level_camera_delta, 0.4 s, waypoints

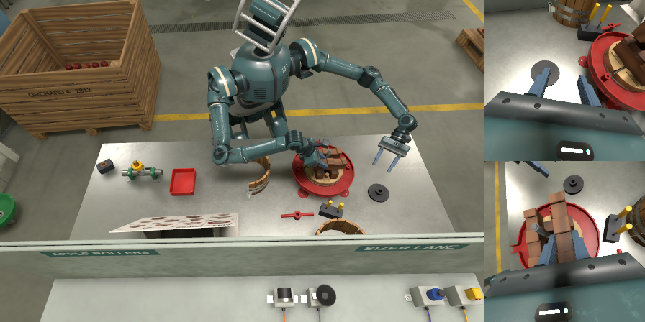R 294 932 595, 67 74 1, 1 0 -100, 29. L 561 1001 610, -47 59 -66, -82 -1 58, 54. Base. Camera 1116, -4 84 55, 100 5 0

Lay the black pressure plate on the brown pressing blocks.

R500500500500500500471 L517532461502464499500 B500500500
